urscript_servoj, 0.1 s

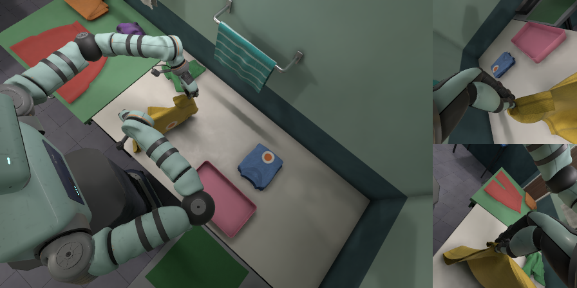R joints 93 34 -72 116 103 -63 25, 332 97 219, 0 0 -100, -8 100 0, 0, tips 12 33 105, 18 41 105, 3 41 105. L joints 75 46 -47 81 117 -83 -4, 579 97 221, 0 0 -100, -31 95 0, 0, tips 13 -32 105, 18 -41 105, 3 -39 104. Torso joints 224. Base. Camera 352 -302 1037, 24 21 -95, 84 -54 10
servoj([1.6311, 0.5961, -1.2520, 2.0266, 1.7892, -1.0943, 0.4281]) # right
rq_move(255) # right
set_thumb([0.012, 0.033, 0.105]) # right
set_index([0.018, 0.041, 0.105]) # right
set_middle([0.003, 0.041, 0.105]) # right
servoj([1.3166, 0.8045, -0.8283, 1.4146, 2.0376, -1.4544, -0.0634]) # left
rq_move(255) # left
set_thumb([0.013, -0.032, 0.105]) # left
set_index([0.018, -0.041, 0.105]) # left
set_middle([0.003, -0.039, 0.104]) # left
set_torso([0.224])
set_base([0.000, 0.000, 0.0000])

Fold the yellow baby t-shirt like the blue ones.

servoj([1.5699, 0.6397, -1.2628, 2.0582, 1.7687, -1.0813, 0.3685]) # right
set_thumb([0.018, 0.070, 0.082]) # right
set_index([0.015, 0.017, 0.091]) # right
set_middle([0.004, 0.030, 0.098]) # right
servoj([1.3049, 0.7497, -0.8460, 1.3938, 1.9770, -1.4130, -0.0667]) # left
set_thumb([0.018, -0.071, 0.082]) # left
set_index([0.013, -0.016, 0.090]) # left
set_middle([0.005, -0.029, 0.098]) # left
set_base([0.000, 0.000, -0.0001])
